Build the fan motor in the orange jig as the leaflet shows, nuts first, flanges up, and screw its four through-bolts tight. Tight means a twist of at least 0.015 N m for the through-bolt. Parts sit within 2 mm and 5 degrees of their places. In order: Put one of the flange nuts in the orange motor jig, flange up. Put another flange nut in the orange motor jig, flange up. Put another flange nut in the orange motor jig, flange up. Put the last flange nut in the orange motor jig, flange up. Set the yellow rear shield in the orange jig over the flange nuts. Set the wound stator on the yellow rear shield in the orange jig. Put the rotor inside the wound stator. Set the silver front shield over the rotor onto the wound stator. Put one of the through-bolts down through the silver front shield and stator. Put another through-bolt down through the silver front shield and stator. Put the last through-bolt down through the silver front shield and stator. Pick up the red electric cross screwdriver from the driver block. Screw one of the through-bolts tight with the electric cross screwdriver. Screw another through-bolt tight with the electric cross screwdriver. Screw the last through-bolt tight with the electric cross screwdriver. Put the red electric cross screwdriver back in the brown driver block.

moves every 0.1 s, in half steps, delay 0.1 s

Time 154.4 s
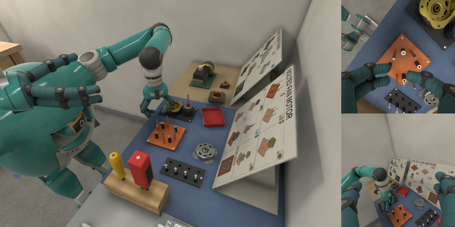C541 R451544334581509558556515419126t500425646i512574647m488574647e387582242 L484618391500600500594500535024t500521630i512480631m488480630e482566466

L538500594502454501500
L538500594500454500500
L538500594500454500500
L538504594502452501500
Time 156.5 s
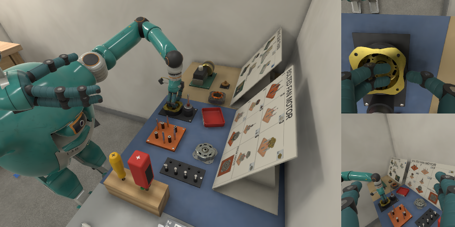C541 R451544334581509558556515419126t500425646i512574647m488574647e387582242 L499641429500600500543500590024t500521630i512480631m488480630e461567491

Lt500499500i500505500m500504500
Lm500505500
L500502500i500505500
Li500505500m500505500
Li500505500m500505500
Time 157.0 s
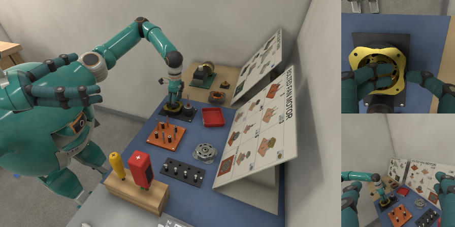C541 R451544334581509558556515419126t500425646i512574647m488574647e387582242 L499641429500600500543500590020t500521630i512485631m488484630e460567491

L498500499i500505500m500505500
Li500505500m500505500
Li500505500m500505500
Li500505500m500505500
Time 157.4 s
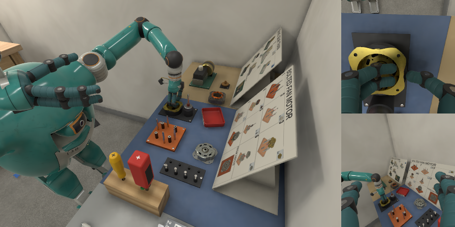C541 R451544334581509558556515419126t500425646i512574647m488574647e387582242 L499641429500600500543500590014t500521630i512491631m488490631e460567491

Li500504500m500505500
Lt500495499i500501499m500501499
Lt500489495i500505496m500505496
Lt500483491i500510493m500510493
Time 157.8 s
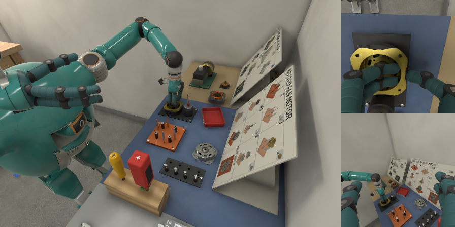C541 R451544334581509558556515419126t500425646i512574647m488574647e387582242 L499641429500600500543500590010t500521630i512494631m488493631e460567491

Lt500479487i500513490m500515489
Lt500480488i500513491
Lt500479487i500515490m500517489
hold
hold
hold
hold
hold
L499504497
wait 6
L499496497
L499486497
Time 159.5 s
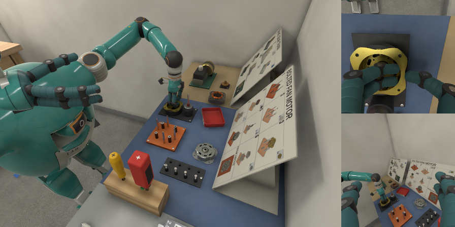C541 R451544334581509558556515419126t500425646i512574647m488574647e387582242 L499641429500600500543500590009t500519630i512494631m488492631e460567491

L499478497
L499474497
L501478498
L501482498t500479484m500517487
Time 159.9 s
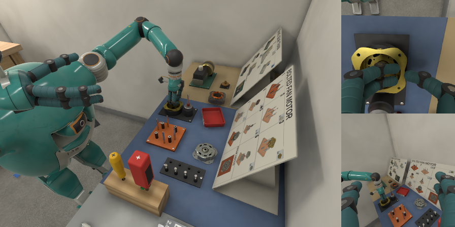C541 R452544334581509558556515419126t500425646i512574647m488574647e387582242 L499639429499600500543500590008t500519632i512495631m488493631e460566491

Lt500479486i500516490m500516490
Lt500479485
Lm500515491
Lt500487491i500509493m500507496
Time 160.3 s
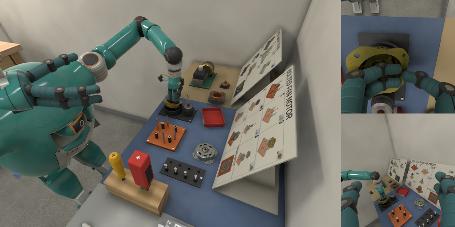C541 R451544334581509558556515419126t500425646i512574647m488574647e387582242 L499637429500600500543500590000t500507626i512502627m488503625e460566491

L499502502t500488493i500507495
hold
Li500507495m500506497
Lt500489493i500507495m500506497
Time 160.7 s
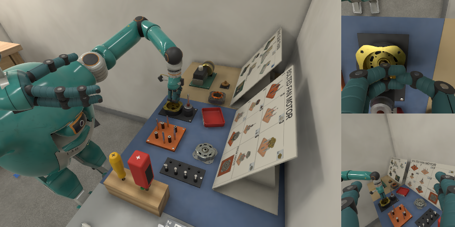C541 R451544334581509558556515419126t500425646i512574647m488574647e387582242 L499637429500600500543500590000t500505626i512502627m488503626e460566491

Lt500490493i500506495m500505497
Lt500491494i500506496m500505498
Lt500494496i500503497m500502499
Lt500497498i500501499m500500501
Lt500500499i500498500m500497501
Lt500503500i500497501m500496502
Lt500505502i500496502m500495503
L500500500504500498500t500506502i500494502m500493503
L502500501508500495500t500509502i500488502m500488503
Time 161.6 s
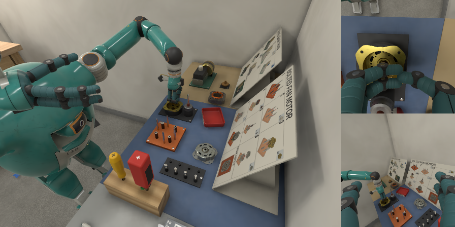C541 R451544334581509558556515419126t500425646i512574647m488574647e387582242 L499637429500600500543499590000t500509628i512497629m488497629e460566491

L502500501510500495500t500511501i500485501m500484501
L502500501510500495500i500486501m500486501
L500500500510500495500i500491500m500491500
L499500502510500495500i500496500m500497500
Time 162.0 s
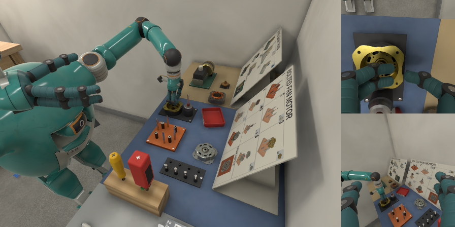C541 R451544334581509558556515419126t500425646i512574647m488574647e387582242 L500637430504600508543491590021t500520629i512482631m488482631e462567490

L501500503510500495500
L501500503512500496500
L502500501512500496500t500499500i500501500m500501500
L502500501510500495500
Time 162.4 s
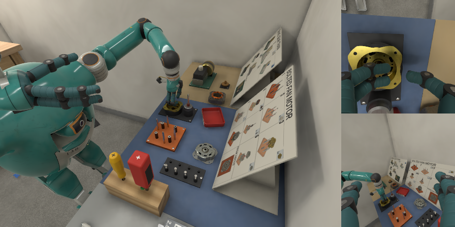C541 R451544334581509558556515419126t500425646i512574647m488574647e387582242 L500637431507598516542482589024t500521629i512480631m488480631e465568488

L499506502508500495500
L499514502
L499520502
L500520500
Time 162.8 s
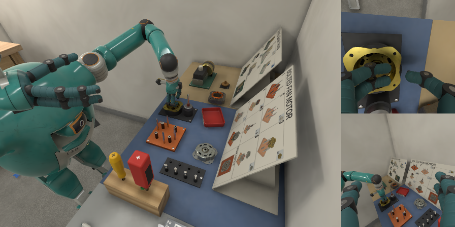C541 R451544334581509558556515419126t500425646i512574647m488574647e387582242 L500639431510597520541477588022t500520629i512481631m488481630e466569487

L500514500
hold
hold
hold
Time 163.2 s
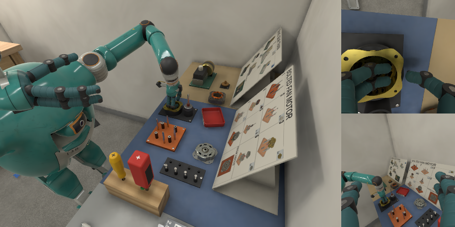C541 R451544334581509558556515419126t500425646i512574647m488574647e387582242 L500641431510597520542477588022t500520629i512481631m488481630e466570487

hold
L501500498
hold
L501498498
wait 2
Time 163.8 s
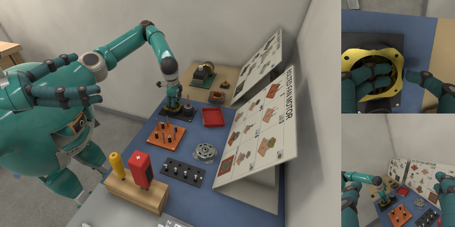C541 R451544334581509558556515419126t500425646i512574647m488574647e387582242 L500641431510597520542477588022t500520629i512481631m488481630e467570487

Lt500499500i500502500m500502500
Lt500496500i500505500m500505500
L500502500i500505500
Lt500496500i500505500m500505500
Lt500497500i500505500m500499500
Lt500502500i500505500m500499500
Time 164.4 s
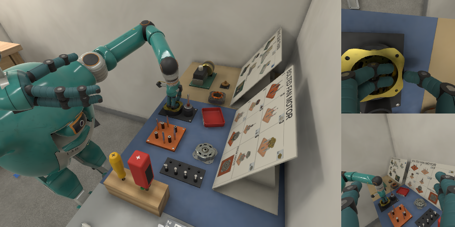C541 R451544334581509558556515419126t500425646i512574647m488574647e387582242 L500641431510597520542477588014t500517629i512486631m488485631e467570487

Li500505500
Lt500500499i500501500m500501500
Lt500493497i500504497m500505498
Lt500486493i500509494m500511495
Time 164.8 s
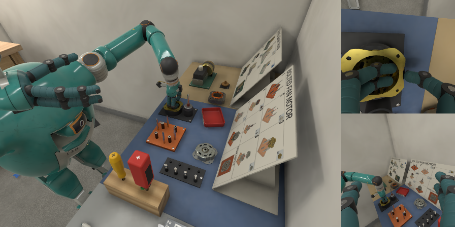C541 R451544334581509558556515419126t500425646i512574647m488574647e387582242 L500641430510597520542477588014t500518629i512490631m488485631e467570487

Lt500482489i500515490m500515492
Lt500485491i500514491m500513493
Lt500484491i500515491m500514492
L500502500t500482489i500516490m500516491
hold
L500504500
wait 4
L500494500
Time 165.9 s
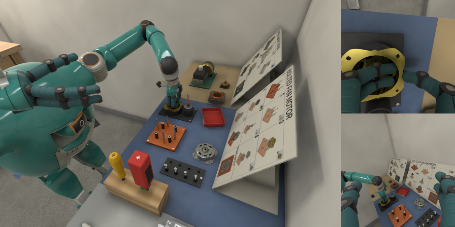C541 R451544334581509558556515419126t500425646i512574647m488574647e387582242 L500641431510597520542478588010t500515629i512489631m488486630e467570487

L500484500
L500476500500500500500
L500472500
L502476501t500483485
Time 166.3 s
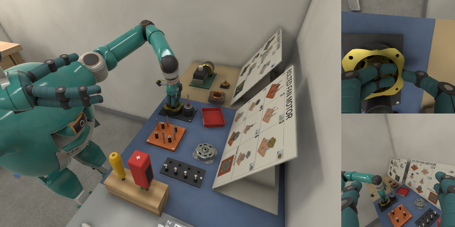C541 R452544334581509558556515419126t500425646i512574647m488574647e387582242 L500639430509598520542478588006t500512630i512490631m488488630e466570487

Lt500484488i500519489m500517490
hold
hold
L502488501
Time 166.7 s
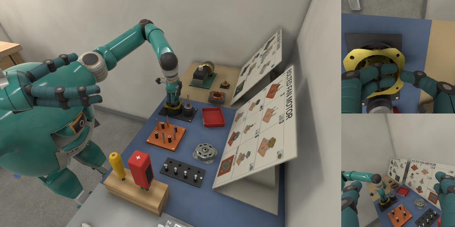C541 R451544334581509558556515419126t500425646i512574647m488574647e387582242 L500636430510598520542478588004t500511629i512491631m488489630e466569487

L503478502
L503474502
L501476503
L500486500t500483486
